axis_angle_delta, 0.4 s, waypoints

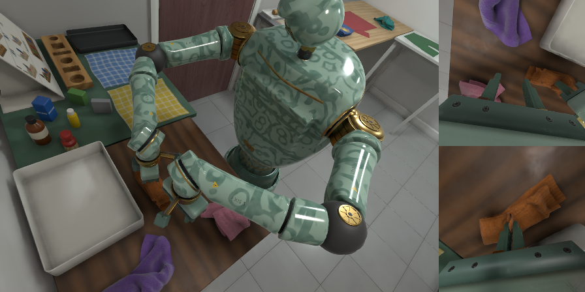R 541 -76 33, -5 -3 -100, 42 91 -4, 5. L 543 94 108, -1 -2 -100, 12 -99 2, 46. Base. Camera 714 263 716, -51 -37 -78, -76 62 21

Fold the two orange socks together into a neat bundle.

right position: 0.1 0.2 -0.9; rotation: -0.01 -0.68 0.73 0.9; gripper: 0.0
left position: 0.0 0.0 0.0
base: 0.0 0.0 0.0
